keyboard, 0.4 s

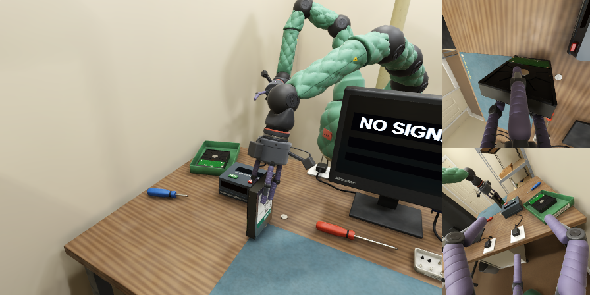R 197 352 1190, -44 19 -88, -89 0 45, 102. L 101 419 584, -19 94 -27, 5 29 96, 39. Camera 541, -1 44 90, 100 1 0

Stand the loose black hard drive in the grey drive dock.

L> a2 r42 w28 e14 x9
